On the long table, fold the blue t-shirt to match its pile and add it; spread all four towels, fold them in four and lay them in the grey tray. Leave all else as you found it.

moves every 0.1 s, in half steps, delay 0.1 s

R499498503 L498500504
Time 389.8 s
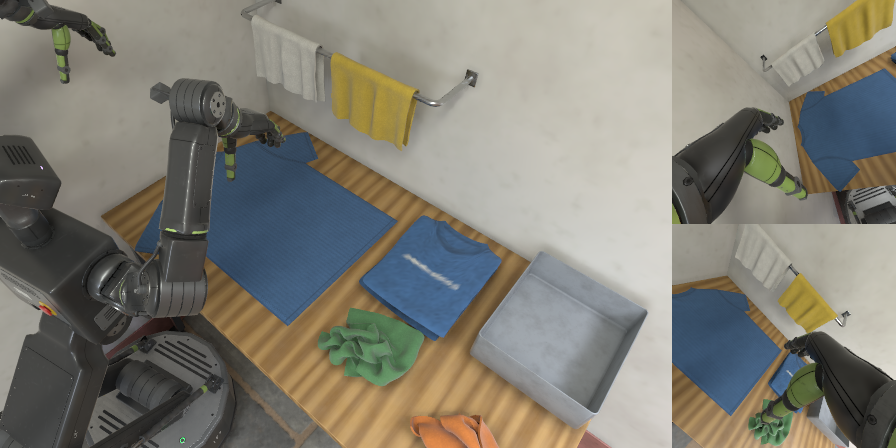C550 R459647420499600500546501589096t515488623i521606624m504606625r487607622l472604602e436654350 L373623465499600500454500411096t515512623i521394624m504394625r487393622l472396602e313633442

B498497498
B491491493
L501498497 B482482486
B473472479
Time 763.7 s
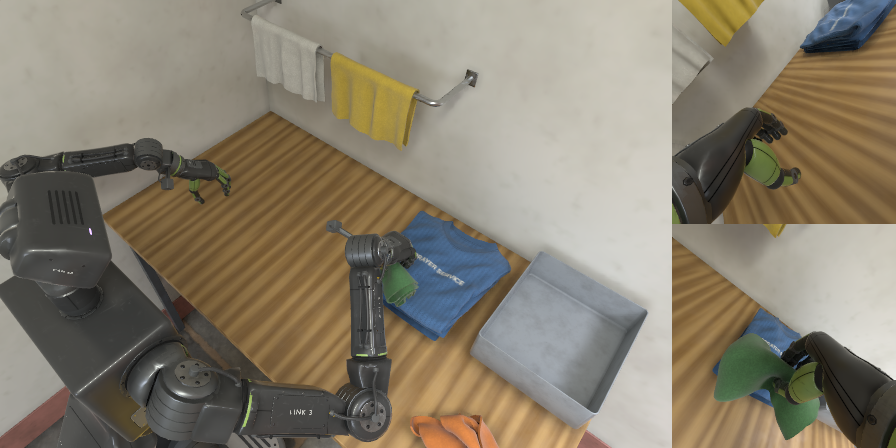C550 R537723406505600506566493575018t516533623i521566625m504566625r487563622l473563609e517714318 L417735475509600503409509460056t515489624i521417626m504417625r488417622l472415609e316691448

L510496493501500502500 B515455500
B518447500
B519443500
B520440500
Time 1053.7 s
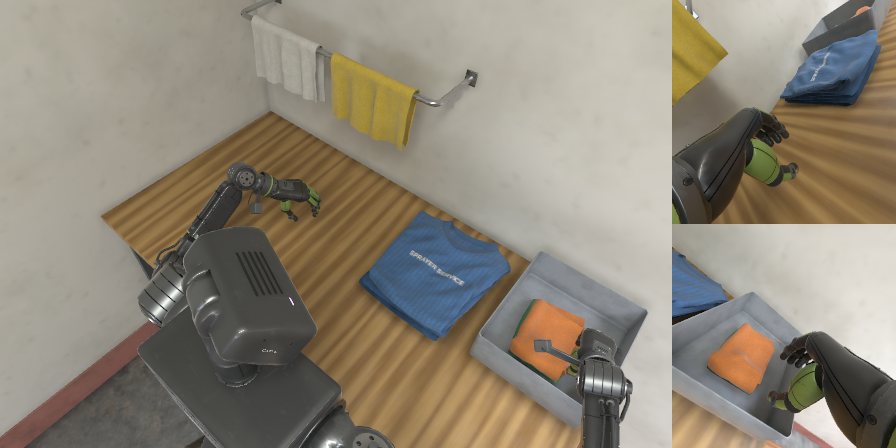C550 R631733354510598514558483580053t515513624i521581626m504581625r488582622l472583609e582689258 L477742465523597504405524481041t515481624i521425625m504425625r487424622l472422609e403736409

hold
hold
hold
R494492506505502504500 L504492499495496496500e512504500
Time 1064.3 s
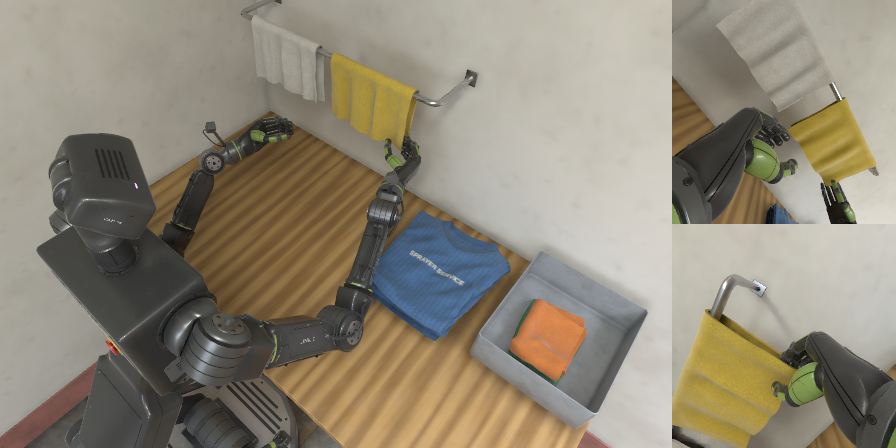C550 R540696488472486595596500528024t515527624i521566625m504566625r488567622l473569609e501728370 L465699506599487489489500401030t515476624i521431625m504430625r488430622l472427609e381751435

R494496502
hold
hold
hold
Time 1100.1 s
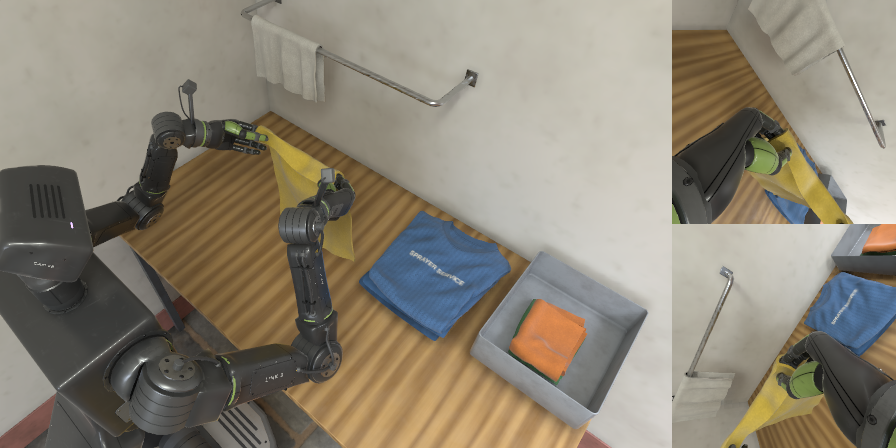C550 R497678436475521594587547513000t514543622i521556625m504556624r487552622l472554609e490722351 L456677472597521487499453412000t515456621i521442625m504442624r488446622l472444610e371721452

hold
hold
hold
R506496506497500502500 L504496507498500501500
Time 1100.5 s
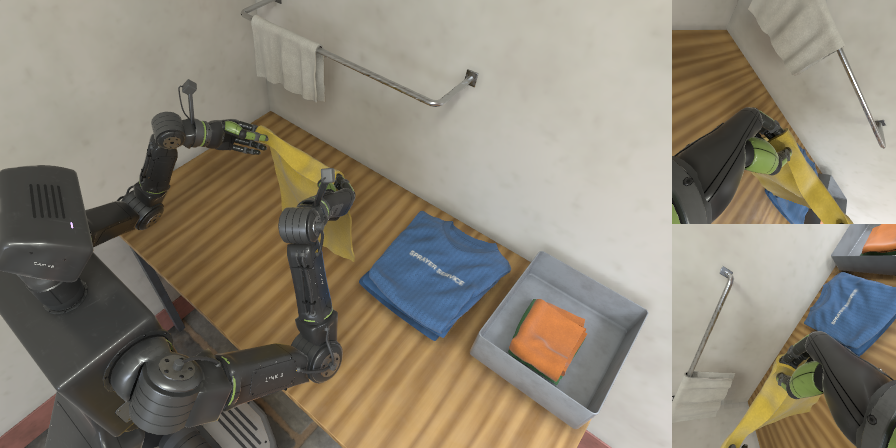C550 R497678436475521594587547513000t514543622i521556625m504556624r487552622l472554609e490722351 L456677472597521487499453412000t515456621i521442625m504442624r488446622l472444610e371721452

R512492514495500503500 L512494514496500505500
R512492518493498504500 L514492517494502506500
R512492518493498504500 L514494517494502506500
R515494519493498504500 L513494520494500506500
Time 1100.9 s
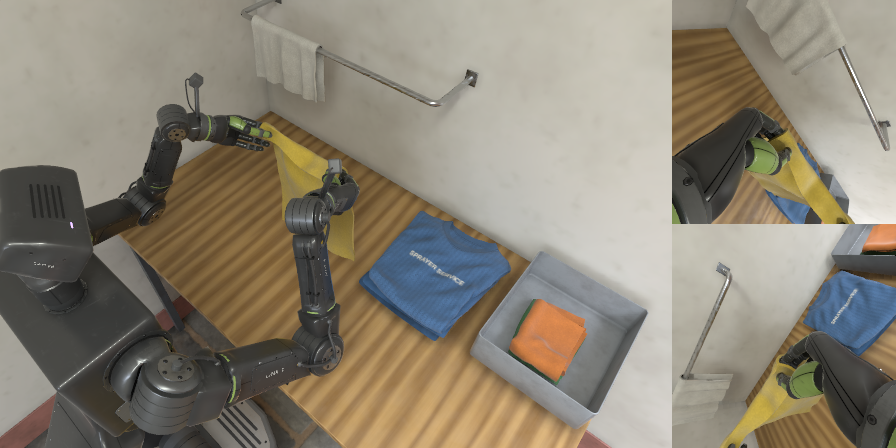C550 R500677440473525593586551511000t514543622i521556625m504556624r487552622l472554609e491718354 L459677476596525485500449414000t515456621i521442625m504442624r488446622l472444610e374717453

R515494519493498504500 L515494519495500508500
R518494520492500505500 L518494520494502509500
R519494521490500507500 L519494521494502509500
R518494524489498505500 L518494524494500509500
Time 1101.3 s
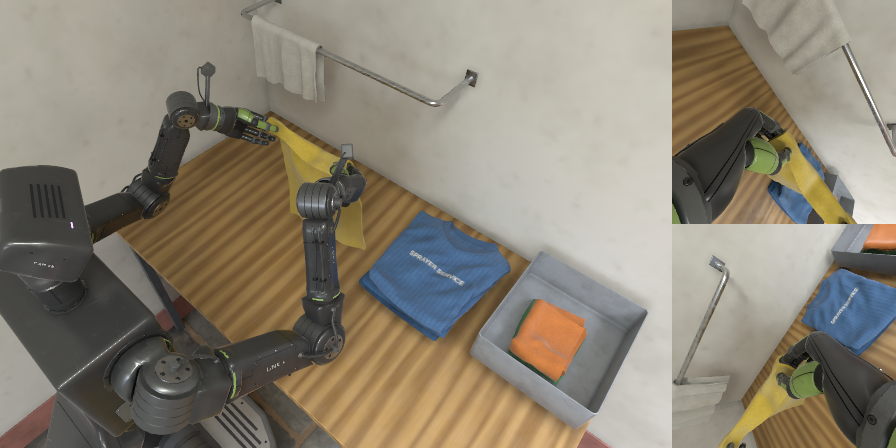C550 R504676445471529591583554509000t514543622i521556625m504556624r487552622l472554609e492712358 L463676480594530483502446416000t515456621i521442625m504442624r488446622l472444610e378712455

R519496526489498505500e514460510 L519496526492500510500
R522498526490498507500e522456500 L522498526491502508500
R527500527488498508500 L526498529492502510500
R530506531488498508500 L528504532492502510500
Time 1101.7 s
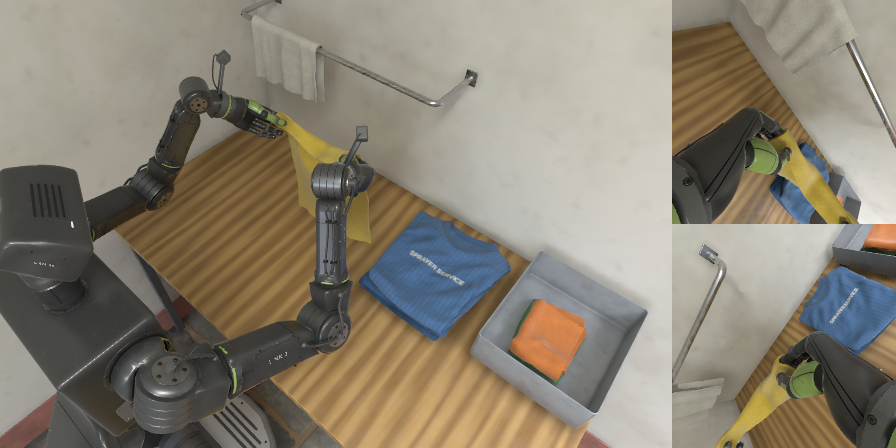C550 R509677451468536588581559505000t514543622i521556625m504556624r487552622l472554609e495704360 L468677487591536480505441419000t515456621i521442625m504442624r488446622l472444610e383705456

R527512535488496508500e504460514 L529512534490502511500
R522520531486496507500e507460507 L526522529492502513500
R520524520487498506500e504470507 L519524521492502513500
R509530506487498506500e499488506 L507528507492502510500
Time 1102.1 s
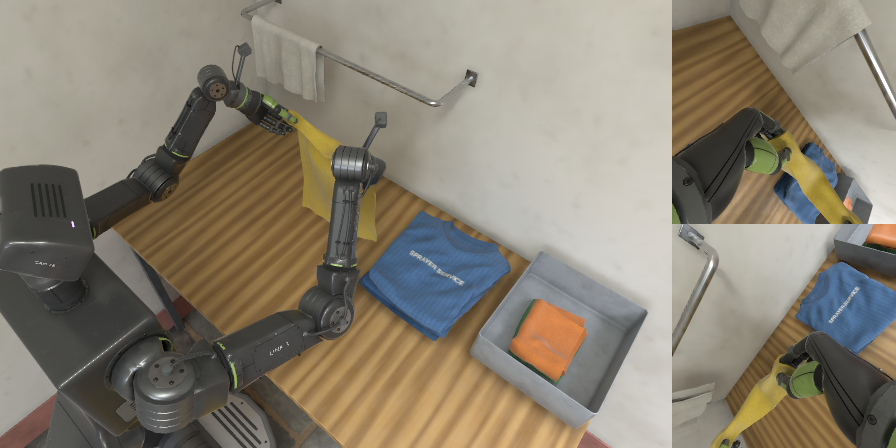C550 R514682457464542583577564501000t514543622i521556625m504556624r487552622l472554609e495696362 L474682493587542475509436424000t515456621i521442625m504442624r488446622l472444610e387698456

R497532495490498507500e498502504 L497532495492502510500
R488536489490498507500e499512498 L488538486492502510500
R485538484489498505500 L485538484494502509500
R485534481492498505500 L484534482495502508500
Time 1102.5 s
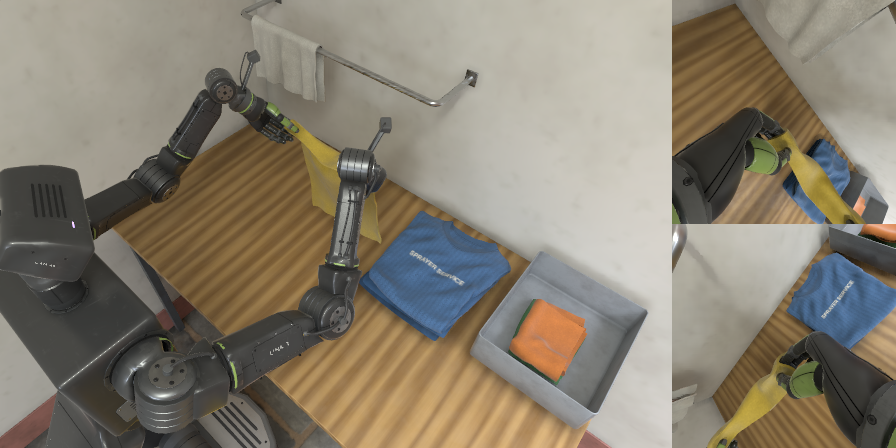C550 R512691455460548578574568497000t514543622i521556625m504556624r487552622l472554609e495698362 L472691491583547471513432427000t515456621i521442625m504442624r488446622l472444610e386701456

R485530481493498504500 L484530482494502506500
R485526481495500503500 L482526480493502504500
R484524479495500503500 L482524480495500503500
R484520479496500505500 L482520480498500504500
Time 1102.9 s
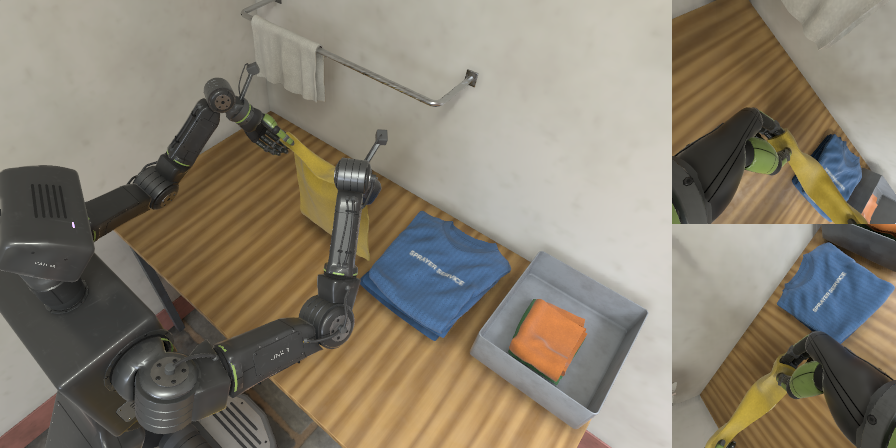C550 R510696452459549577572569494000t513543622i521556625m504556624r487552622l472554609e495704359 L469696487582549469515430430000t515456621i521442625m504442624r488446622l472444610e384706455

R482518480 L482518480498500504500
R482516480497500502500 L482516480495500503500
R482516480497500502500 L484514482
R485512481497498502500 L485512481497500502500
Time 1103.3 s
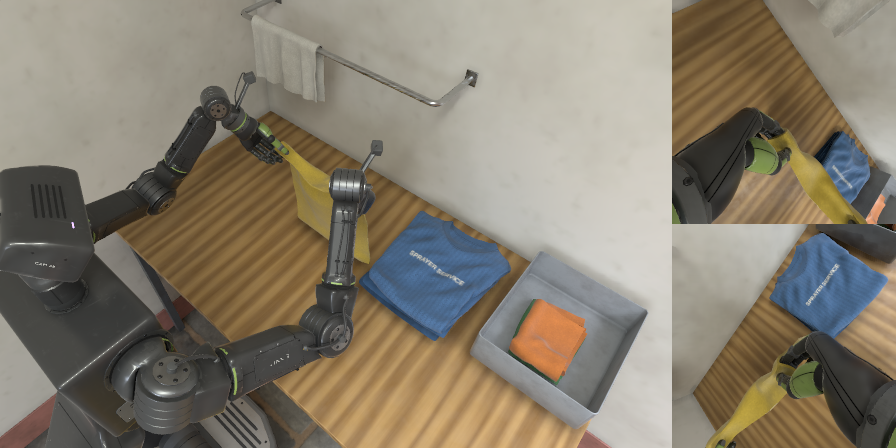C550 R506701447457550575570571492000t513543622i521556625m504556624r487552622l472554609e495708357 L465701483581550468516429432000t514456621i521442625m504442624r488446622l472444610e381710454

R485512481497498502500 L485512481498502504500e488508500
R485510481498500504500 L485510481498502504500e483506504
R485510484498500504500 L485508484e483506504
R491504489 L490504488498500501500e489504502
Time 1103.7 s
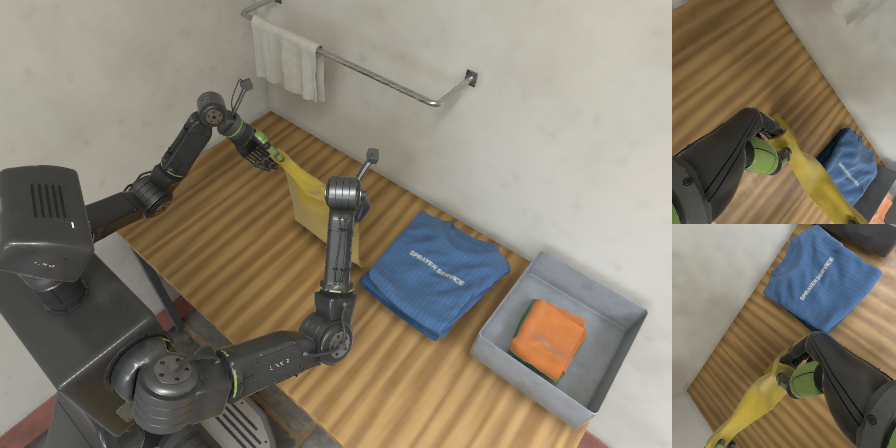C550 R503704444456550574568572491000t513543622i521556625m504556624r487552622l472554609e495711355 L462703480579551466517428433000t514456621i521442625m504442624r488446622l472444610e378713454

hold
hold
R499498498
hold
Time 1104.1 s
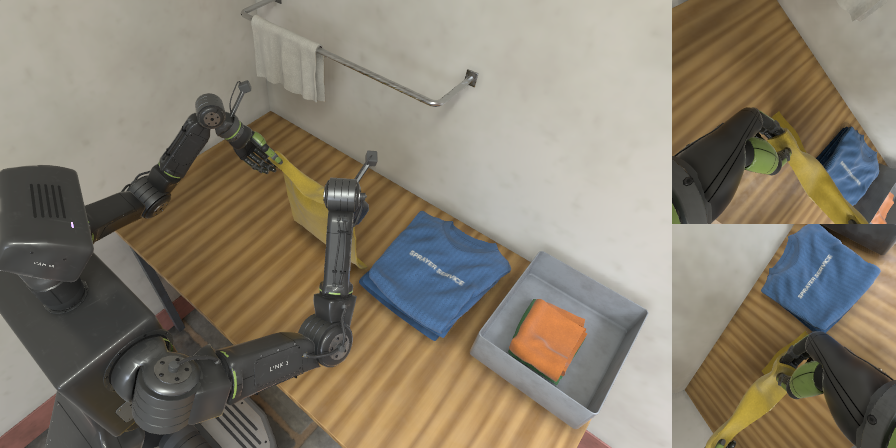C550 R503704444456550574568573491000t513543622i521556625m504556624r487552622l472554609e495711355 L462704480579551466518428433000t514456621i521442625m504442624r488446622l472444610e378713455

hold
R496496498
hold
hold
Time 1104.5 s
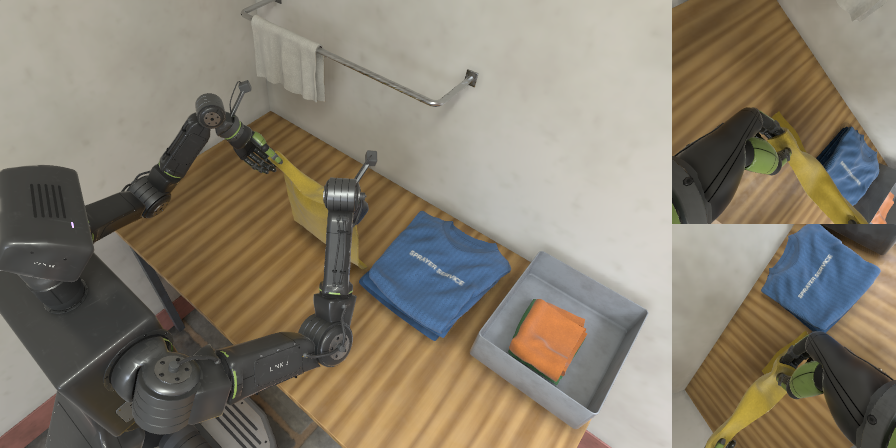C550 R502703444456550574568573491000t513543622i521556625m504556624r487552622l472554609e495711355 L462704480579551466518428433000t514456621i521442625m504442624r488446622l472444610e378713455

hold
R498498497
hold
hold
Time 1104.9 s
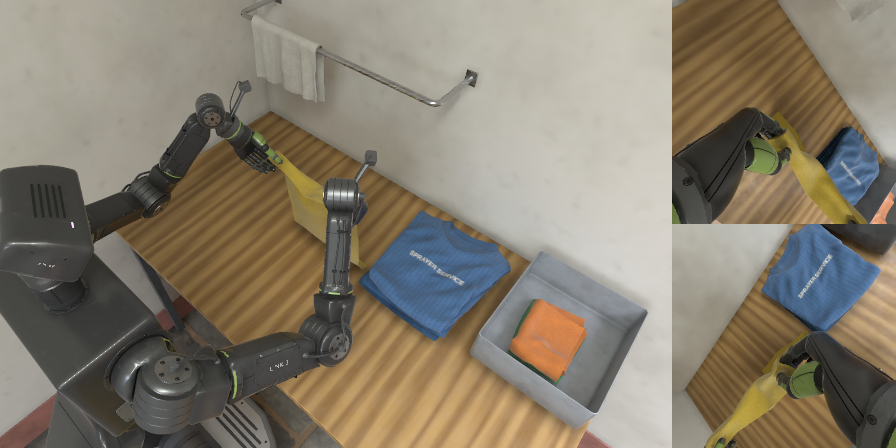C550 R502703444456550574568573491000t513543622i521556625m504556624r487552622l472554609e495711355 L462704480579551466518428433000t514456621i521442625m504442624r488446622l472444610e378713455

R499498498
hold
hold
hold
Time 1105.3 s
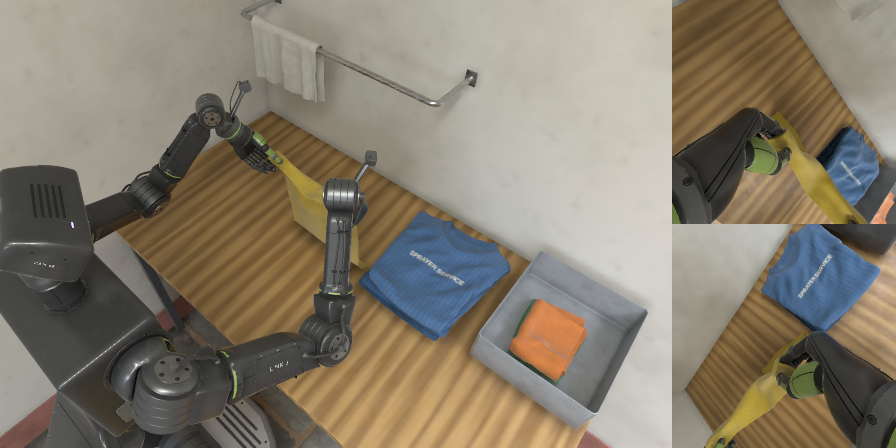C550 R502704444456550574568573491000t513543622i521556625m504556624r487552622l472554609e495711355 L462704480579551466518428433000t514456621i521442625m504442624r488446622l472444610e378713455

hold
hold
hold
hold
R493506490498500501500 L492504491e486500504
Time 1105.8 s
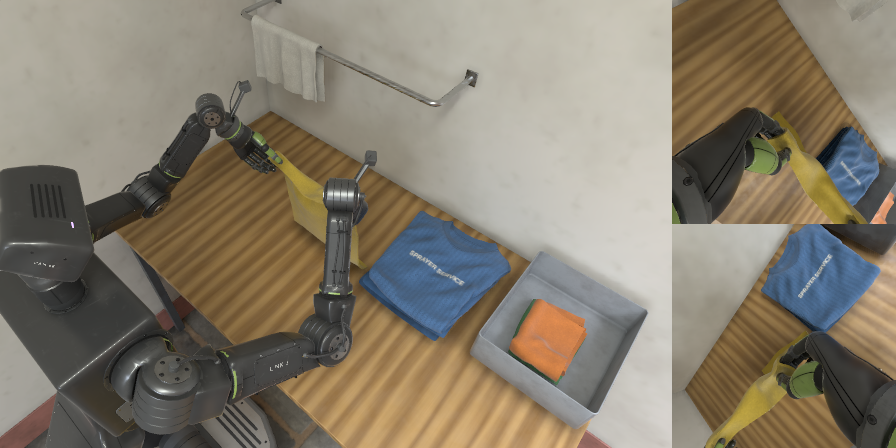C550 R502704444456550574568573491000t513543622i521556625m504556624r487552622l472554609e495711355 L462704479579551466518428433000t514456621i521442625m504442624r488446622l472444610e378713455

R486514483 L485512484498500501500e472502509
R484516479498500501500 L481518482497500502500e473508506
R484516479498500501500 L482518480497500502500e474508505
R485518481497500502500e506508480 L482518480e473504506
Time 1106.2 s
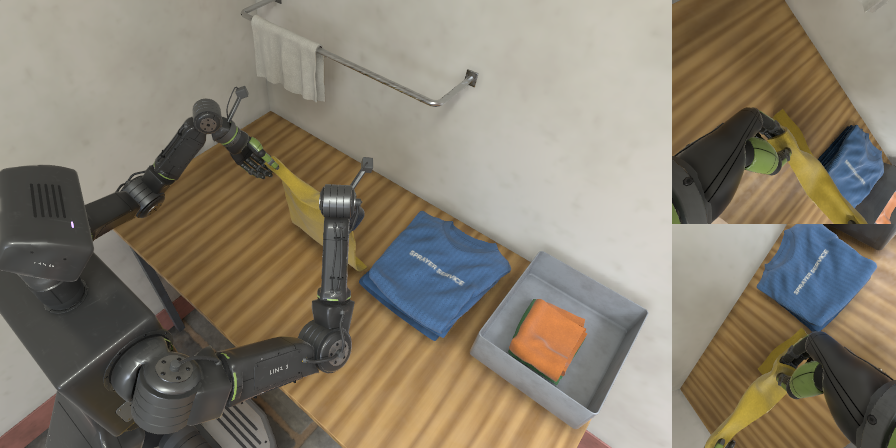C550 R499708440455551573568573490000t513543622i521556625m504556624r487552622l472554609e494715352 L458708476579551465519427434000t514456621i521442625m504442624r488446622l472444610e372714456

R484520479e513502472 L482518480497500502500e473508503
R483520478497500502500e511508473 L482520480497500502500e480512499
R482522476e510508475 L480522477498500504500e475510502
R480524477497500502500e511506469 L477522477498500504500e467504505
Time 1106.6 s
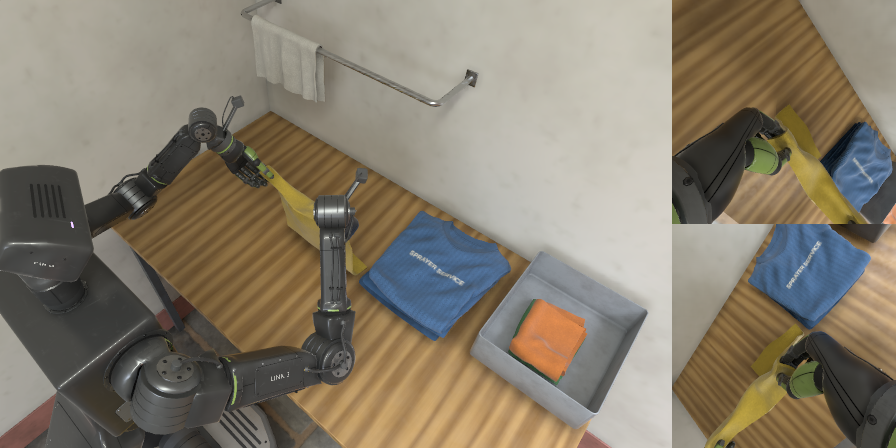C550 R496712436455552573567574488000t513543622i521556625m504556624r487552622l472554609e497717346 L455712472578552465520426436000t514456621i521442625m504442624r488446622l472444610e366716456

R479526475498500504500e506510472 L477524477497500502500e469508501
R478526474498498504500 L479528475497500502500
R478528474495498503500 L478530474497500502500
R477530472495500503500 L475530473495502503500
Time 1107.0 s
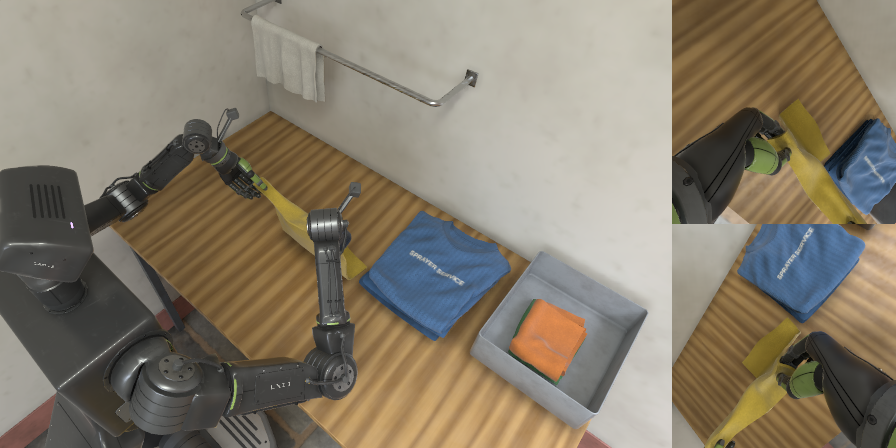C550 R491718431453553571565575487000t513543622i521556625m504556624r487552622l472554609e497720340 L450718467577552464522425438000t514456621i521442625m504442624r488446622l472444610e359720455

R476534470 L474532471495502503500
R476534470497500502500 L473534470496500505500
R476534470496500505500 L473536470496500505500
R473538470494500506500 L475538469496500505500
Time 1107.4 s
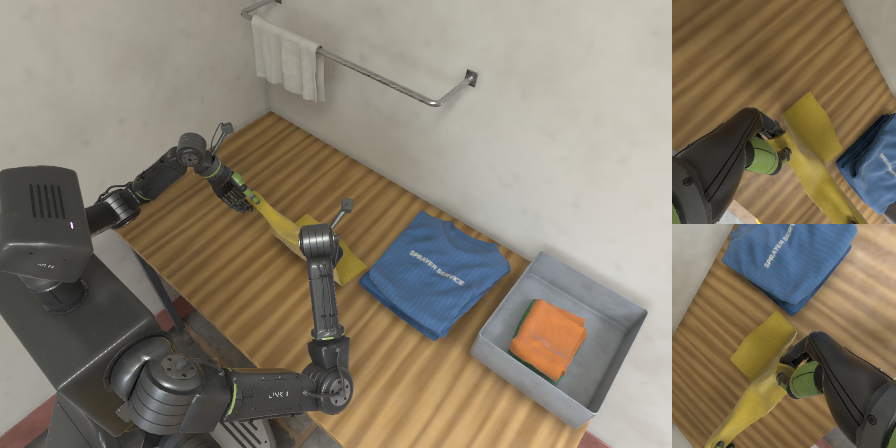C550 R485727424452554570562577484000t513543622i521556625m504556624r487552622l472554609e495726334 L444727460575554461524423440000t514456621i521442625m504442624r488446622l472444610e353725453

R473540470493500504500 L475538469493500504500
R475540469493500504500 L473540470493500504500
R475540469494500506500 L473542470494500506500
R473542470494498506500 L472542468494500506500
